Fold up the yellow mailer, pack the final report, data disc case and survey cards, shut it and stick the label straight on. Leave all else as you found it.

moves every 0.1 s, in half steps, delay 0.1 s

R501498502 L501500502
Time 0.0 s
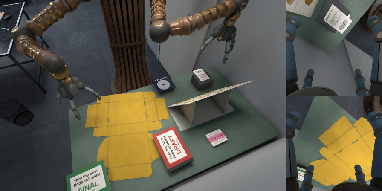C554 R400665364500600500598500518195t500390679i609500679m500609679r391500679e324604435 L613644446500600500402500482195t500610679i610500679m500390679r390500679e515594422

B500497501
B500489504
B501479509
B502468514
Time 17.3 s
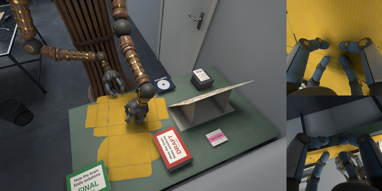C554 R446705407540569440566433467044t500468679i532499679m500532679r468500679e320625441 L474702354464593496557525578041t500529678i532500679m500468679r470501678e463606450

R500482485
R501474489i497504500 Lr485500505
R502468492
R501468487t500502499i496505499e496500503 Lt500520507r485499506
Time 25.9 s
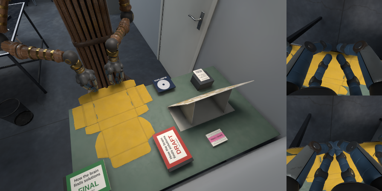C554 R403695409521598495592478468000t500489680i510498679m503508682r492500682e287606427 L438695427491598480529522593024t500522679i522500679m500478679r478500678e461631544

Rt500530479i459502467m497454463r546500463 L500498500
Rt500532476i456502463m497451459r549500459
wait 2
R501498503t500528479i462502468m497457465r543500465 L499498502t500506501i506500500m500494500r494500501
Rt500507492i484502485m497480483r520500483 L498496504t500510501i510500500m500490500r490500501
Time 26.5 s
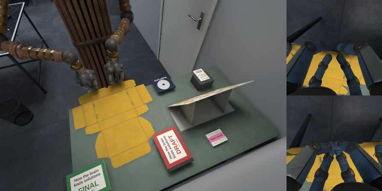C554 R403695409521598495592478468000t500489680i510498679m503508682r493500682e287606427 L438695427491598480529522593025t500522679i522500679m500478679r478500678e461631544

R501498503t500488498i513502498m497511495r488500495 L500492504t500509500i509500500r491500500
R501496503t500483501i522503501m497524500r478500499 L499486506
R501494503t500482502i520503503m498526502r474501502 L498468510
R498490504i514501502m499517501r481500501 L498450510
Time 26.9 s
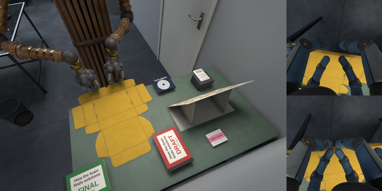C554 R403694409521598495592478468025t500476679i523500678m500521679r480500679e287606427 L438692427491597480529522593044t500532679i531500679m500469679r469500679e461631544

R497480505 L504438497
R497466507i502500500r498500499 L510438478
R487444500e479484497 L522460448
R470428488r501500500e465472495 L532490422501502503500
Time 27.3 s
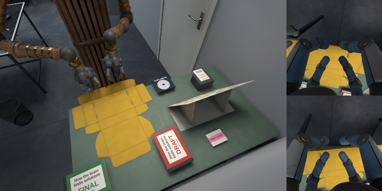C554 R402689410521598495592478468044t500469679i532500679m500532679r467500679e286604426 L439680424491597479529523593044t500532679i532500679m500468679r469500679e460631542

R450442461e453460491 L530508408501502507500
R437468436 L522514406501504512500
R433484420 L519518407502506514500
R435490417501500498500 L519518407501506516500
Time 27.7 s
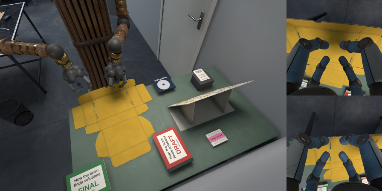C554 R391678399521598495592478468044t500469679i532500679m500532679r468500679e277597425 L444682404484597482530523593044t500532679i532500679m500468679r468500679e455633523

R454496410498500495500 L519518407500504515500
R475498402496500494500 L518518409500504515500
R503502400494502493500 L518522409500504515500
R522504400494504489500 L517530415500504513500
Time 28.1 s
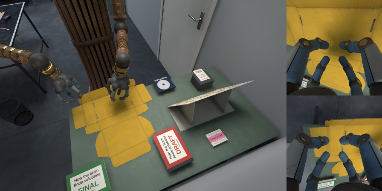C554 R382678378525597494591475468044t500468679i532500679m500532679r468500679e270588422 L448686384471594484531525592044t500532679i532500679m500468679r468500679e453631500

R534508403493504488500 L512546446498504508500
R539508406491502487500 L507558477
R543506408491502487500 L501556498
R541506407491504487500 L500544504498498499500
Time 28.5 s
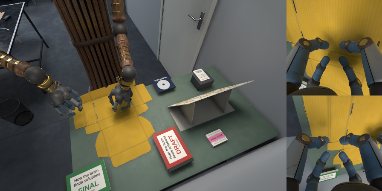C554 R390680356533594490588465468044t500468679i532500679m500532679r468500679e277590415 L449697372465593485532527591044t500532679i532500679m500468679r468500679e453627486

R541512407493504488500 L502534505
R540520410493502488500 L501528503
R532534427492502489500 L502524501
R524548449494502493500 L501526503
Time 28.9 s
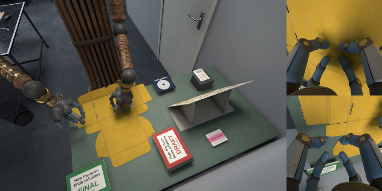C554 R399683336541590485584456468044t500469679i532500679m500532679r468500679e288592408 L450702373466593485531527591040t500528676i532500679m500468679r471499677e453627486

R514550475495502496500e531518495 L498524504t500506504r496501503
R504544495 Lt500508505
R502526505 Lt500510506r494502504
R501510503 Lt500511506r493503504
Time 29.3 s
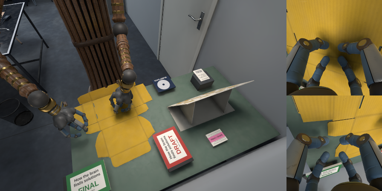C554 R401693331544588483582453468044t500468679i532500679m500532679r468500679e295595406 L450703373467593485531526591038t500526676i532500679m500468679r472499677e453627485

Lt500512506r492503504
Lt500513506
R503502504 Lt500514507r491503505
R504520506 Lt500515507r490503505
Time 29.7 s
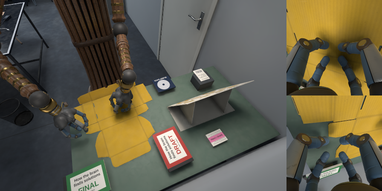C554 R401693331544588482582453468044t500469679i532500679m500532679r468500679e296596407 L450702373467593485531526591039t500527676i532500679m500468679r472499677e453627485

R503538508 Lt500516507r489503505
R504542506 Lt500517507r488502505
R503534504 Lt500518507r487502505
R509518504500500500500
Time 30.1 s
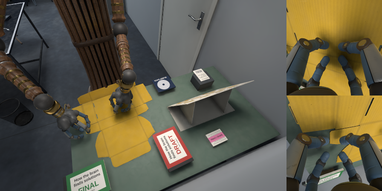C554 R401701332544588483582453468042t500470679i532500679m500532679r468500679e298599408 L450702372467593485531526591040t500528677i532500679m500468679r472500678e453627484

R518508508t500496501 Lt500519507r486501505
R525506512t500494502 Lt500520507r485501505
R523502513t500493503 Lr484501505
R520492514t500493503e505496494 Lt500521507
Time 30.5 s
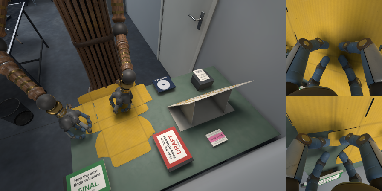C554 R403702332543589482583454468041t500471677i532500679m500532679r468500679e300600408 L450702372467593485532526591041t500529677i532500679m500468679r472501678e453627484

R520480514e496492494 Lt500521507r483500505
R518462513 L498528510
R516446512 Lr483499505
R531434519505500494500t500504499
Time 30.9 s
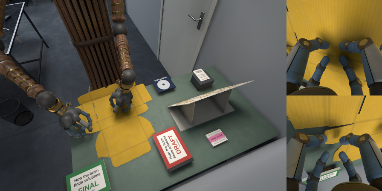C554 R405696333543589482583454469050t500462681i532500679m500532679r468500679e299598407 L450702372467593485532526591042t500530677i532500679m500468679r470501678e453627484

R552432526507500490500t500505499 Lr483499506
R573442536508500484500t500506498 Lr483499506
R592462545510500478500t500506498e522516504 Lr483498506
R599496544513500473500t500503500e537530511 Lr482498506
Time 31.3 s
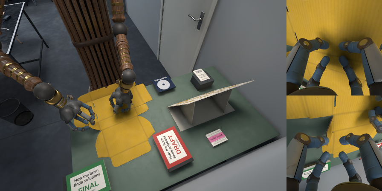C554 R415682338549586486580449467043t500470678i532500679m500532679r468500679e297596406 L450702372467593485532526591042t500530677i532500679m500468679r470501678e453627484

R589524537511500472500t500500501e542540519
R566542529511502472500t500500501
R544556523510502474500 Lt500521508r481498506
R528564515508500477500t500499500
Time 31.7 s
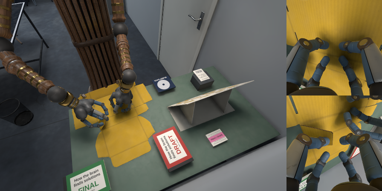C554 R433688346564576493569438462042t500470679i532500679m500532679r468500679e306603409 L450702372467593485531526591042t500530677i532500679m500468679r470501678e453627485

R515564509506500483500t500498500
R506552505 Lr481498506
R503530504t500498501 Lt500521507
R500480500496500509500t500492504e487480481
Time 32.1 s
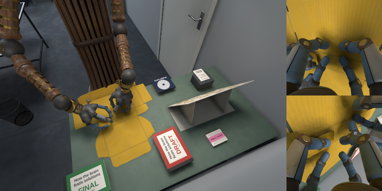C554 R436699347572569496562433459036t500476675i532500679m500532679r468500679e313610414 L450702372467593485531526591042t500530678i532500679m500468679r468500678e453627485

R494434495491500520500t500489505 L498526510r482499506
R470410484486500529500t500492503 L498502510
R445418485487500532500t500498501 L504476511
R443450522492500523500t500501499 L525454512496500500500r487500504
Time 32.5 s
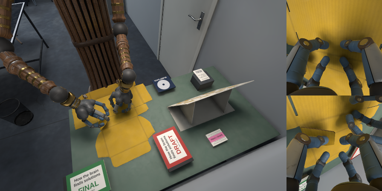C554 R431686345560579490572441464047t500466680i532500679m500532679r468500679e307603409 L450700372466593485532526591051t500539682i532500679m500468679r459498682e453627485

R456486570t500503499 L548438511490498498500t500503500r503501499
R478510595505498509500e471512533 L574448512485498493500t500487496r514501496
R497524596510496516500e504506506 L593472513482496492500t500484495r515501495
R522540585517494525500e545502475 L604490509482496492500t500487496r511501496
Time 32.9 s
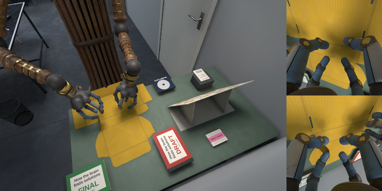C554 R422684359552585490578449465044t500468679i532500679m500532679r468500679e296602413 L462690374470593477531532589054t500542682i532500679m500468679r460499682e455629490

R540550576522492533500 L607496508483496490500t500493498
R547554566522492534500 L606496505483494490500
R543550555519494531500 L602496508483494490500
R530544540512496521500 L590500511485496491500
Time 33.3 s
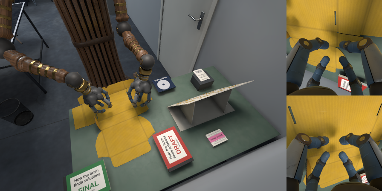C554 R430696374531595505589473463044t500468679i532500679m500532679r468500679e310603406 L485688374477591464531542586044t500532679i532500679m500468679r468500679e458630495

R515540525507498512500 L575508510486496491500
R504532511 L543520507490498493500
R500526504 L516530503
R499526502 L502522501
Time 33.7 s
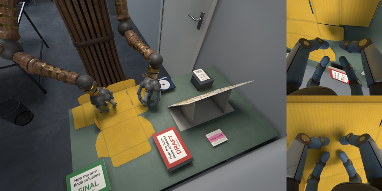C554 R432702379523597511591482463042t500471678i532500679m500532679r469501678e322604403 L499691376483588456532547582044t500531679i532500679m500468679r468500679e460630498

R500526500t500496502r499498501 L501508498
R502526501r498496502
Rt500493504r497496503
Rt500494503i498500499m500499499r496496502
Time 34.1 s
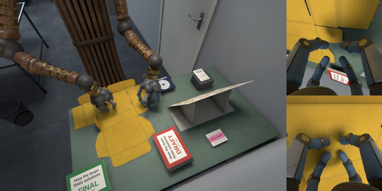C554 R432703379522597511591484463040t500473676i532500679m500532679r472502677e323604403 L499693375483588456532547582044t500531679i532500679m500468679r468500679e460630497

Rt500498502i494500498m500494498r501498500
Rt500501500i489500496m500490496r505498498
Rt500504499i487500494m500487494r509498496
R504522500t500503499i490500495m500490495r508498497 L500512500
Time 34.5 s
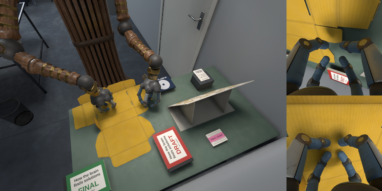C554 R432704379521597511591484463030t500475674i525500676m500525676r476501675e323604403 L499693375483588456532547582044t500531679i532500679m500468679r468500679e460630497

R504520502t500499502i496500498m500496498r503499499 L500532500
Rt500494504i502500501m500501501r497499502 L499542502
Rt500492506i505500503m500505503r494499504 L499538502
Rt500491506i506500503m500506503r492499504 L496526500
